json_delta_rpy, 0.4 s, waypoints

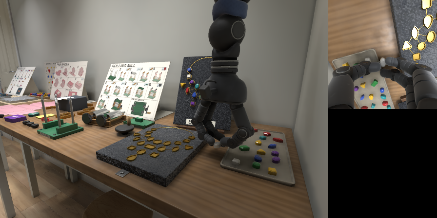R -111 -754 41, 0 0 -100, 99 14 0, 3, tips 0 -15 159, 15 15 161, -15 5 158. Base. Camera -388 -424 228, 84 -50 -23, -51 -86 -1

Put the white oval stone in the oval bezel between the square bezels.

{"arm": {"position": {"x": 73.8, "y": 121.7, "z": 6.3}, "rotation": {"roll": 0.0, "pitch": 0.0, "yaw": 10.2}, "grip": 0.00, "thumb": {"thumb_x": 0.0, "thumb_y": 6.1, "thumb_z": -3.8}, "index": {"index_x": 0.0, "index_y": -10.0, "index_z": -5.0}, "middle": {"middle_x": 0.0, "middle_y": 0.4, "middle_z": -0.2}}}
